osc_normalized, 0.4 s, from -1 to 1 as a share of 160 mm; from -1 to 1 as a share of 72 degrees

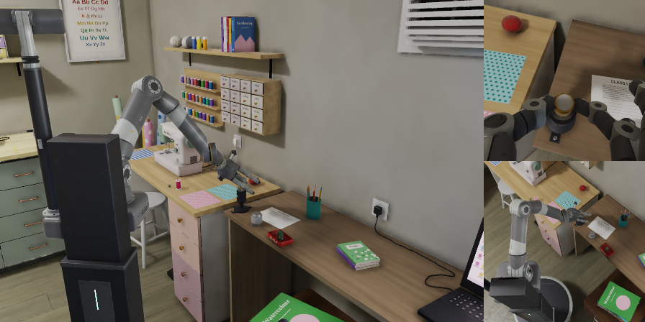R 619 -405 159, 54 -44 -72, -61 -79 3, 21, tips 0 -24 175, 30 95 176, 0 21 177, -30 95 177. Base. Camera -1233 -630 902, 94 11 -32, 11 -99 -1

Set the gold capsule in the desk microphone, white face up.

[0.002, -0.001, -0.073, 0.000, 0.000, 0.000, 0.92, 0.000, 0.000, 0.000, 0.000, 0.000, 0.000, 0.000, 0.000, 0.000, 0.000, 0.000, 0.000, 0.000, 0.000, 0.000]
